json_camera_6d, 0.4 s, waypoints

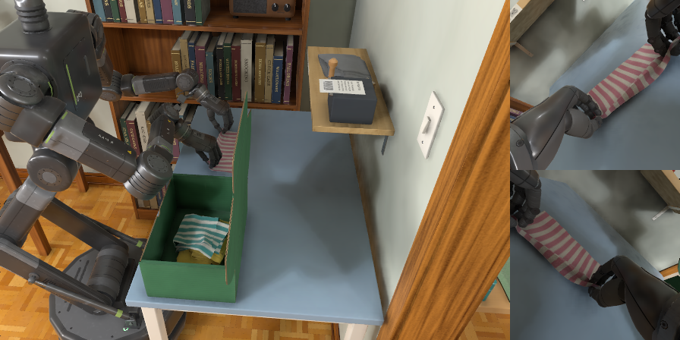R -154 -29 1387, 12 78 62, 99 -10 -6, 0, tips 16 43 123, 21 57 125, 4 57 125, -12 53 121, -27 55 110. L -126 -153 1545, 12 80 58, -94 -9 32, 0, tips 17 -42 122, 21 -57 124, 4 -57 125, -12 -53 122, -28 -56 109. Base. Camera 1623, 1 -78 -62
{"right": {"position": [-0.154, -0.029, 1.387], "rotation": [-0.014, -0.621, 0.783, 0.993, -0.103, -0.063], "gripper": 0.000, "thumb": [0.016, 0.043, 0.123], "index": [0.021, 0.057, 0.125], "middle": [0.004, 0.057, 0.125], "ring": [-0.012, 0.053, 0.121], "little": [-0.027, 0.055, 0.110]}, "left": {"position": [-0.126, -0.153, 1.545], "rotation": [-0.309, 0.589, -0.747, -0.943, -0.086, 0.321], "gripper": 0.000, "thumb": [0.017, -0.042, 0.122], "index": [0.021, -0.057, 0.124], "middle": [0.004, -0.057, 0.125], "ring": [-0.012, -0.053, 0.122], "little": [-0.028, -0.056, 0.109]}, "base": [0.000, 0.000, 0.000]}

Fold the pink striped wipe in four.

{"right": {"position": [-0.165, -0.031, 1.389], "rotation": [-0.014, -0.623, 0.782, 0.993, -0.102, -0.062], "gripper": 0.000, "thumb": [0.016, 0.049, 0.120], "index": [0.021, 0.051, 0.123], "middle": [0.004, 0.056, 0.124], "ring": [-0.012, 0.052, 0.121], "little": [-0.027, 0.055, 0.110]}, "left": {"position": [-0.138, -0.154, 1.546], "rotation": [-0.309, 0.589, -0.747, -0.943, -0.087, 0.322], "gripper": 0.000, "thumb": [0.016, -0.047, 0.120], "index": [0.021, -0.052, 0.123], "middle": [0.004, -0.056, 0.124], "ring": [-0.012, -0.053, 0.122], "little": [-0.028, -0.056, 0.109]}, "base": [0.000, 0.000, 0.000]}
